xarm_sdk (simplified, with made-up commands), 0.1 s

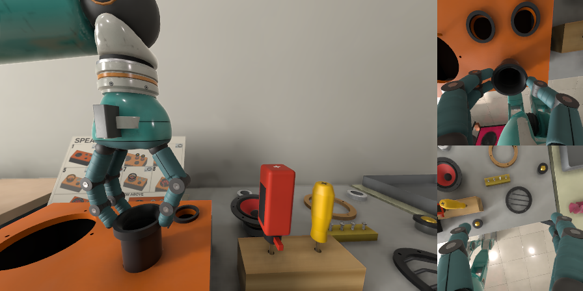R 385 -330 315, 30 -7 -95, -1 -100 7, 126, tips 0 -75 146, 12 74 147, -12 74 147. L 366 127 179, -1 0 -100, -6 -100 0, 51, tips 0 34 145, 12 -34 147, -12 -34 147. Base. Camera 200 9 294, 98 9 -15, 10 -100 0
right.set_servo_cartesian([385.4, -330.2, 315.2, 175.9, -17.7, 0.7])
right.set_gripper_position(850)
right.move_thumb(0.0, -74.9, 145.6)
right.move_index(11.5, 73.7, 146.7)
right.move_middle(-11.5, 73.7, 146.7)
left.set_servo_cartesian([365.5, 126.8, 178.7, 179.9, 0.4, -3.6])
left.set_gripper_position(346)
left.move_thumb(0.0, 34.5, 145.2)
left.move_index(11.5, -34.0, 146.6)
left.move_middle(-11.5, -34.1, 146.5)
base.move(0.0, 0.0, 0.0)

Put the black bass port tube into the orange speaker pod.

right.set_servo_cartesian([385.4, -330.2, 315.1, 175.9, -17.6, 0.7])
right.move_index(11.5, 73.6, 146.8)
right.move_middle(-11.5, 73.6, 146.8)
left.set_servo_cartesian([365.5, 126.8, 157.7, 179.8, 0.4, -3.6])
left.set_gripper_position(247)
left.move_thumb(0.0, 18.9, 141.4)
left.move_index(11.5, -21.2, 143.7)
left.move_middle(-11.5, -21.3, 144.5)
